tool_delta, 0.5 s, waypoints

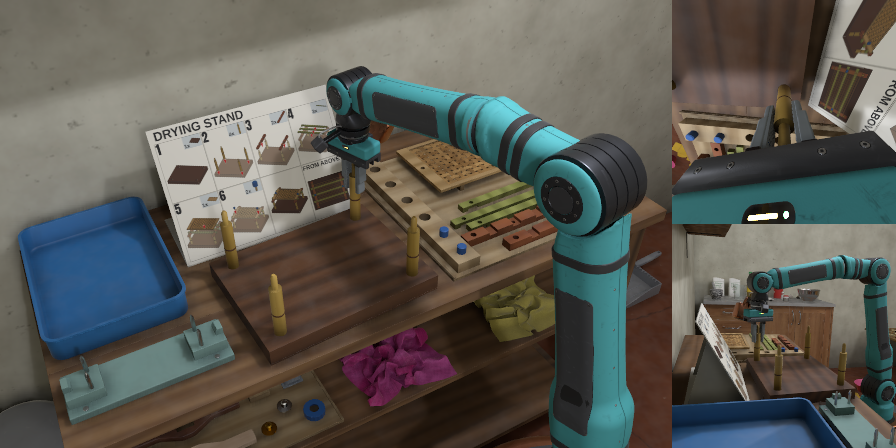R 6 845 1215, -1 100 0, -73 0 68, 23. Base. Camera 975, -2 62 79, 100 4 0

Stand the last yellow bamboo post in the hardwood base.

R500500506501499499477 B499500500
